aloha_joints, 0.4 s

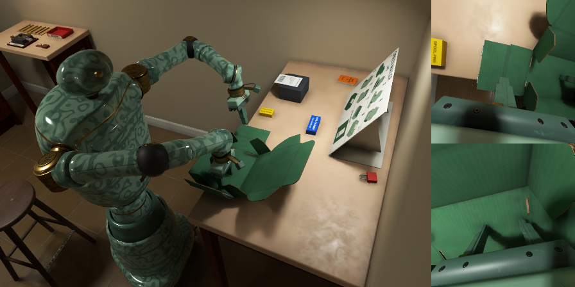R joints 111 -8 -124 76 -86 71 -117, 474 66 15, 0 0 -100, -14 -99 0, 65. L joints 92 74 -87 113 110 -83 55, 479 335 83, 24 -18 -95, -17 -97 14, 0. Torso joints 293. Base. Camera 810 -661 983, -31 65 -69, 94 33 -12
[1.611, 1.292, -1.521, 1.980, 1.921, -1.447, 0.952, 0.00, 1.943, -0.146, -2.159, 1.322, -1.509, 1.233, -2.042, 0.59, 0.293, 0.000, 0.000, 0.000]

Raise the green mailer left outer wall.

[1.389, 1.704, -1.625, 2.259, 1.346, -0.796, 0.769, 0.00, 1.925, -0.153, -2.169, 1.309, -1.513, 1.228, -2.043, 0.59, 0.293, 0.000, 0.000, 0.000]
